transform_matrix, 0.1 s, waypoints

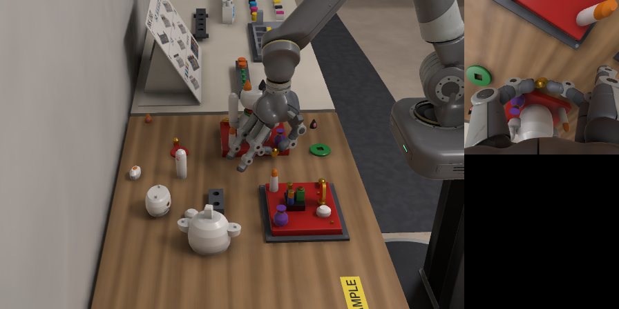R 487 46 54, 2 1 -100, 91 41 2, 20, tips 0 -24 157, 30 109 169, 0 19 159, -30 109 169. Base. Camera 647 1365 904, -3 -84 -54, -100 4 0
matrix: -0.405 0.914 0.016 0.487 0.914 0.405 0.009 0.046 0.002 0.018 -1.000 0.054; gripper: 0.020; thumb: 0.000 -0.024 0.157; index: 0.030 0.109 0.169; middle: 0.000 0.019 0.159; ring: -0.030 0.109 0.169
base: 0.000 0.000 0.000

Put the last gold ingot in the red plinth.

matrix: -0.397 0.918 0.013 0.477 0.918 0.397 0.008 0.110 0.003 0.015 -1.000 0.109; gripper: 0.005; thumb: 0.000 -0.020 0.156; index: 0.030 0.106 0.172; middle: 0.000 0.015 0.157; ring: -0.030 0.098 0.176
